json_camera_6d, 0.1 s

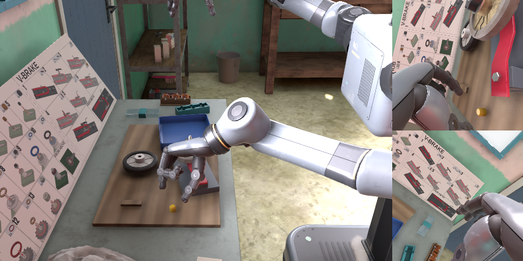R -11 -349 1119, 1 87 49, -100 0 4, 96, tips 17 -13 122, 29 106 123, 6 107 125, -18 107 121. L -49 126 822, -34 94 7, 84 34 -42, 30, tips 17 -15 124, 26 -78 125, 6 -44 74, -13 -40 66. Camera 581, -1 -87 -49
{"right": {"position": [-0.011, -0.349, 1.119], "rotation": [-0.034, 0.494, -0.869, -0.999, -0.004, 0.037], "gripper": 0.096, "thumb": [0.017, -0.013, 0.122], "index": [0.029, 0.106, 0.123], "middle": [0.006, 0.107, 0.125], "ring": [-0.018, 0.107, 0.121]}, "left": {"position": [-0.049, 0.126, 0.822], "rotation": [0.413, 0.089, 0.906, 0.843, 0.340, -0.417], "gripper": 0.030, "thumb": [0.017, -0.015, 0.124], "index": [0.026, -0.078, 0.125], "middle": [0.006, -0.044, 0.074], "ring": [-0.013, -0.040, 0.066]}}

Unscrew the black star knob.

{"right": {"position": [-0.011, -0.349, 1.119], "rotation": [-0.034, 0.494, -0.869, -0.999, -0.004, 0.037], "gripper": 0.096, "thumb": [0.017, -0.013, 0.122], "index": [0.029, 0.106, 0.124], "middle": [0.006, 0.107, 0.125], "ring": [-0.018, 0.107, 0.121]}, "left": {"position": [-0.048, 0.109, 0.817], "rotation": [0.506, -0.022, 0.862, 0.818, 0.331, -0.471], "gripper": 0.031, "thumb": [0.017, -0.013, 0.124], "index": [0.027, -0.079, 0.125], "middle": [0.006, -0.044, 0.075], "ring": [-0.013, -0.040, 0.066]}}
